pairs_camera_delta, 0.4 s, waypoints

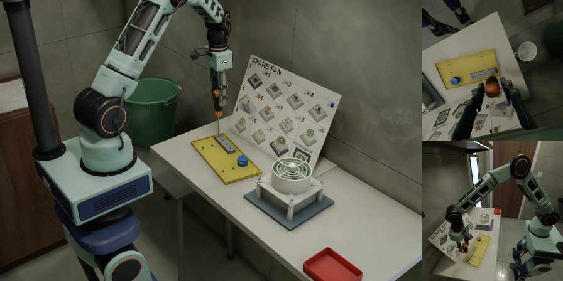R 27 -154 1676, 2 84 55, -46 -48 75, 44. Base. Camera 955, 0 -84 -54

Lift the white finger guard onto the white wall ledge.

position x=+0 y=-15 z=-10 rotation rx=+0.1 ry=+0.0 rz=+0.0 | base forward=+0 left=+0 turn_left=+0.0
